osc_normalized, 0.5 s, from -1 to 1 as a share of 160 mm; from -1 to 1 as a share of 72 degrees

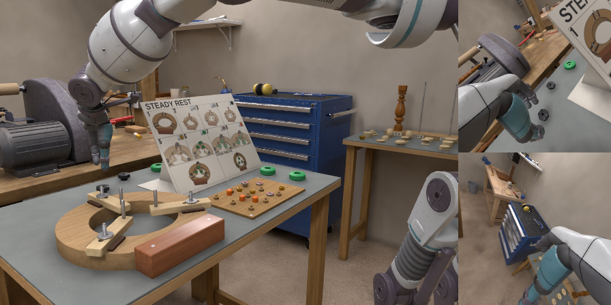R 599 54 573, 0 0 -100, 100 0 0, 119, tips 21 -14 152, 30 130 154, 6 130 155. L 107 971 106, 0 -1 -100, -91 -41 0, 52, tips 21 -22 153, 34 -94 155, 9 -95 154. Base. Camera -887 663 373, 97 -5 -24, -5 -100 0

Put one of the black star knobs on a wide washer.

[0.000, 0.000, 0.000, 0.000, 0.000, 0.000, -1.00, 0.000, 0.000, 0.000, 0.000, 0.000, 0.000, 0.000, 0.000, 0.000, 0.150, 0.086, -0.264, 0.000, -0.003, -0.040, 0.09, 0.000, 0.000, 0.000, 0.000, 0.000, 0.000, 0.000, 0.000, 0.000, 0.000, 0.000, 0.000]
